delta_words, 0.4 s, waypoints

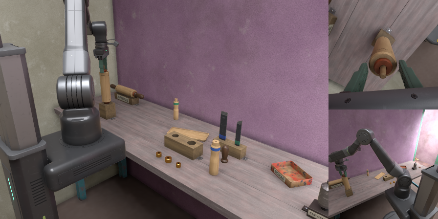R -346 383 1550, 0 100 0, -9 0 -100, 56. Base. Camera 676, 0 38 93, 100 1 0

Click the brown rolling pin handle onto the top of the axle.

R right 34 up 15 near 8 tipaway 0 B500500500
